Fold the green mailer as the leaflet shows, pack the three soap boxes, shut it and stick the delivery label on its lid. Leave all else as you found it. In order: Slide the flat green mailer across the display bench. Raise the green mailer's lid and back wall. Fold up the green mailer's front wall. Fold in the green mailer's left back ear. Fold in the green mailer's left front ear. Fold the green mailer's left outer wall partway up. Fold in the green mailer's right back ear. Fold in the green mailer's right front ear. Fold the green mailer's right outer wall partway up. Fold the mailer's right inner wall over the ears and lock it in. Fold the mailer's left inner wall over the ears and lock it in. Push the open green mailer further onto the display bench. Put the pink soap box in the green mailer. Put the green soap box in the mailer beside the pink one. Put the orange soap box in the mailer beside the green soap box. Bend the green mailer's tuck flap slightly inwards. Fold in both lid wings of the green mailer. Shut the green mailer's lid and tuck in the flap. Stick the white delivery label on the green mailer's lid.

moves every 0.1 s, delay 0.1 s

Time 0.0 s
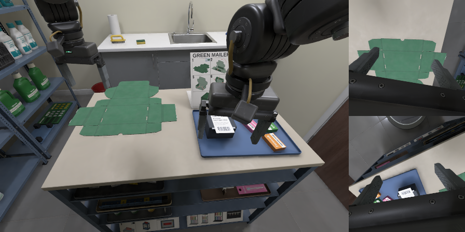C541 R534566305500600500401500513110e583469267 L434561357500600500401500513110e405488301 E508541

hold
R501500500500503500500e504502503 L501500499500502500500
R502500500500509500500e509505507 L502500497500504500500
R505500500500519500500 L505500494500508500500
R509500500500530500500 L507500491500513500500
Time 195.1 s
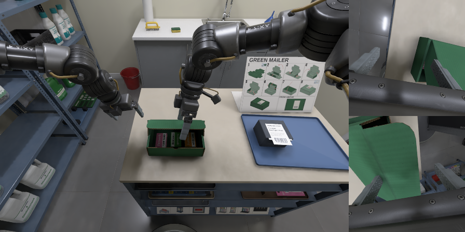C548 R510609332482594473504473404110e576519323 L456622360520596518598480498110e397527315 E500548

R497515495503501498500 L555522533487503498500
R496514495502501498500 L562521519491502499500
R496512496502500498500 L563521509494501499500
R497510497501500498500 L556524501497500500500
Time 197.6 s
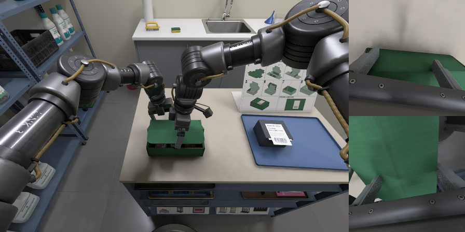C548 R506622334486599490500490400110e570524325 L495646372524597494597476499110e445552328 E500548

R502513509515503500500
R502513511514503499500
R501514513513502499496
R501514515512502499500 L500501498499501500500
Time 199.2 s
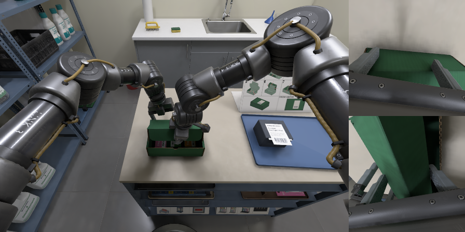C548 R507632346487594533495532405086e564530326 L495646372524597494597476499110e445552328 E500548

R500507495488499501503
R500506497489499501500
R500506498489499501504
R500506497489498500500
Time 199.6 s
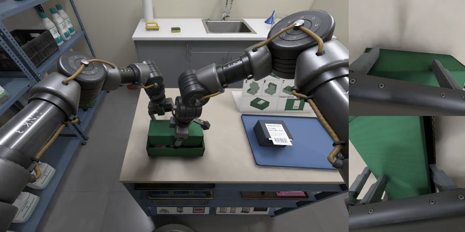C548 R507634344487597520496519402088e567531327 L495646372524597493597476499110e445552328 E500548

R500506497489499500500
hold
hold
hold
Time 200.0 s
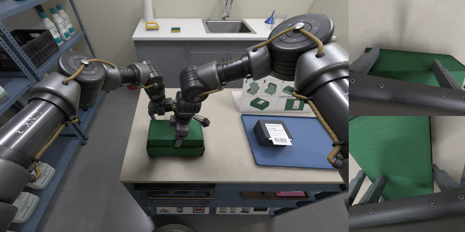C548 R507635343487599509497509400094e567533327 L495646372524597493597476499110e445552328 E500548

R500506497496499500509
R500507494494499500517
R500508492492499501500
R500506493492499501500
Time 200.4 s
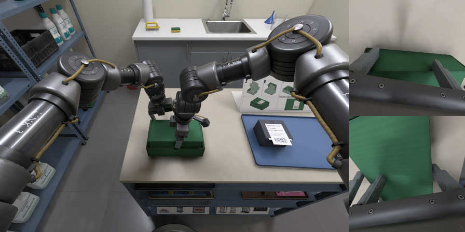C548 R507636342487599507498507400103e567534327 L495646372524597493597476499110e445552328 E500548

R500505496493499501500
R500506496494499500500
R500508497495499500500e497506501
R500509498496499500500e497506501
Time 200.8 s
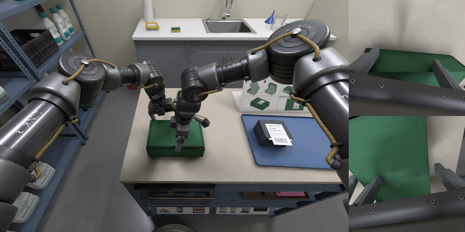C548 R507637340486599499499499400110e568535327 L495646371524597493597476499110e445552327 E500548

R500508498e497503500
R500505498497500500500e497502500
Re497503500
hold
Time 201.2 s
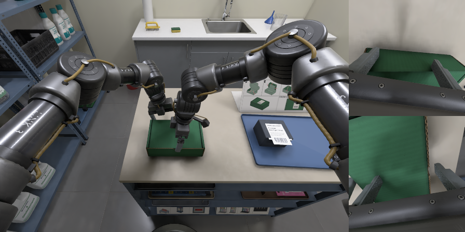C548 R507638341486599498499497400110e567535327 L495645372524597493597476499110e445551328 E500548

hold
R500499498 L500494501
R501492498 L500486501
R507482498499500500500 L498474501
